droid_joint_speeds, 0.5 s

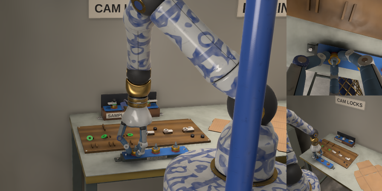R joints -47 42 -45 123 53 38 89, 434 64 21, -1 2 -100, -58 -82 -1, 19, tips 0 -17 146, 16 8 146, -15 9 146. Torso joints 532. Base. Camera -553 733 621, 77 -54 -33, -56 -83 3

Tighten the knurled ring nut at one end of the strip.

[-0.15, 0.12, -0.21, 0.01, 0.20, 0.14, 1.10, 0.97, 0.000, 0.000, 0.000, -0.001, 0.002, 0.001, 0.000, 0.000, 0.000, 0.000, 0.000, 0.000, 0.000]
